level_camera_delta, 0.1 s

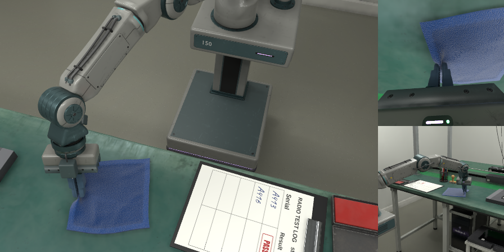R -247 728 357, -1 94 -35, 100 3 4, 4. Camera 1532, 1 80 60, 100 -1 0

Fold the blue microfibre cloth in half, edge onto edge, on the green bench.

R519475502500500516499
